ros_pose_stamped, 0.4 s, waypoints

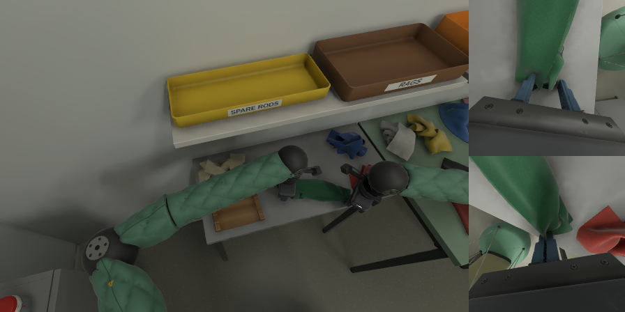R 593 -208 15, 5 4 -100, 68 -73 0, 2. L 678 -7 18, -2 -7 -100, -93 36 0, 46. Base. Camera 417 211 748, 52 -9 -85, -21 -98 -3
right_pose: {position: {x: 0.5927, y: -0.2082, z: 0.0147}, orientation: {x: -0.930, y: -0.367, z: -0.033, w: 0.011}}
right_gripper: {position: 0.0024}
left_pose: {position: {x: 0.6783, y: -0.0066, z: 0.0182}, orientation: {x: 0.565, y: -0.824, z: 0.023, w: 0.029}}
left_gripper: {position: 0.0460}
base: {forward: 0.0000, left: 0.0000, turn_left: 0.000}

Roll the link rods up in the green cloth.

right_pose: {position: {x: 0.5928, y: -0.2082, z: 0.0146}, orientation: {x: -0.930, y: -0.367, z: -0.033, w: 0.011}}
right_gripper: {position: 0.0014}
left_pose: {position: {x: 0.6778, y: -0.0069, z: 0.0147}, orientation: {x: 0.565, y: -0.824, z: 0.023, w: 0.029}}
base: {forward: -0.0001, left: 0.0000, turn_left: 0.000}
